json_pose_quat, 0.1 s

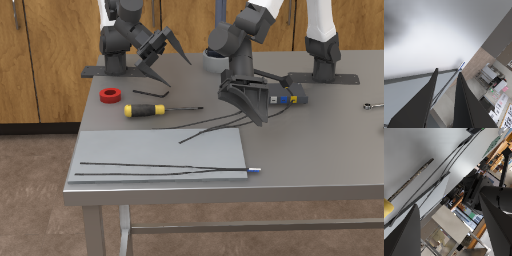R 253 -93 81, 46 75 -47, -42 65 63, 75. L 428 127 47, 74 11 -67, 57 42 70, 25. Camera 1754 105 754, -87 -9 -48, -10 99 -1
{"right": {"position": [0.253, -0.093, 0.081], "rotation": [0.314, -0.096, 0.853, 0.406], "gripper": 0.075}, "left": {"position": [0.428, 0.127, 0.047], "rotation": [0.314, 0.470, 0.783, 0.261], "gripper": 0.025}}

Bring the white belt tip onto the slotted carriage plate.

{"left": {"position": [0.462, 0.129, 0.042], "rotation": [0.335, 0.553, 0.708, 0.285]}}
